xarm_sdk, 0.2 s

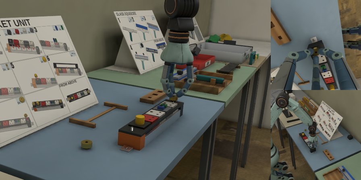R 360 -207 871, 0 0 -100, -64 77 0, 15, tips 0 -16 147, 13 8 147, -13 8 147. Base. Camera 28 750 1145, 42 -87 -26, -89 -45 6
arm.set_servo_cartesian([359.5, -206.7, 871.3, -179.9, -0.2, -140.3])
arm.set_gripper_position(90)
arm.move_thumb(0.0, -15.8, 146.7)
arm.move_index(13.3, 8.0, 146.9)
arm.move_middle(-13.1, 7.9, 146.8)
base.move(0.0, 0.0, 0.0)

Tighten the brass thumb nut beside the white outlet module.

arm.set_servo_cartesian([359.5, -206.6, 864.9, -179.9, -0.2, -137.9])
arm.set_gripper_position(88)
arm.move_thumb(0.0, -16.2, 146.3)
arm.move_index(13.5, 8.1, 147.0)
arm.move_middle(-13.0, 7.9, 146.9)
